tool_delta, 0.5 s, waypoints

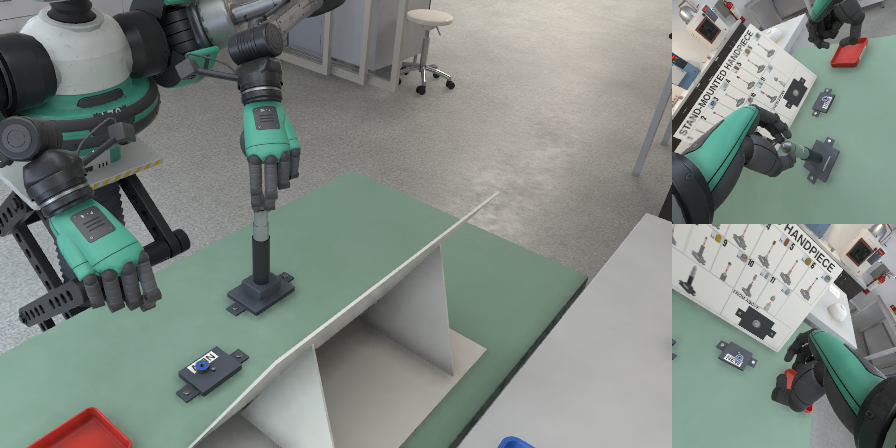R -220 503 569, 7 100 3, 77 -3 -64, 11, tips 17 28 106, 18 66 107, 6 43 75, -9 40 66, -21 39 60. L -85 468 776, 0 100 0, -28 0 96, 23, tips 15 -28 125, 24 -66 125, 6 -65 126, -10 -40 66, -22 -39 59. Base. Camera 656, 3 55 84, 100 -6 0

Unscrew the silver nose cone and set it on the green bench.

R500500500500500500501t500500500i500500500m500500500r500500500l500500500 L499499501500500617494t500495500i500503501m500505500r500500500l500500500
